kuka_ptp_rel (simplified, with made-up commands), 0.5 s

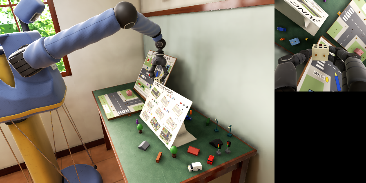R joints 111 18 -120 80 -71 29 21, 872 -85 254, -10 4 -99, -63 77 9, 45, tips 0 -35 177, 15 33 178, -15 33 178. Torso joints 762. Base. Camera 384 -1256 702, 23 89 -39, 95 -29 -10

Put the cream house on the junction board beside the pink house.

PTP_REL {A1 -3.14, A2 -4.91, A3 5.63, A4 6.89, A5 2.48, A6 -7.73, A7 23.98}
GRIP(30.3)
